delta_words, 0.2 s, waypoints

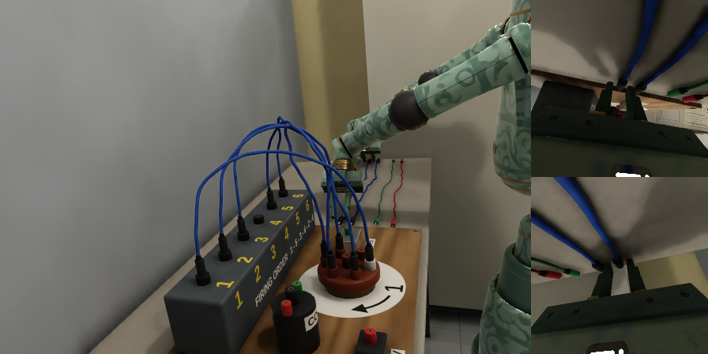R 349 445 1554, 26 71 65, -93 0 38, 25. L 143 441 1035, -26 71 -66, 93 0 -37, 23. Base. Camera 1266, -4 29 96, 99 14 0

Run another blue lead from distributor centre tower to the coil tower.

R down 6 tipaway 0 L down 9 tipaway 0 B500500500
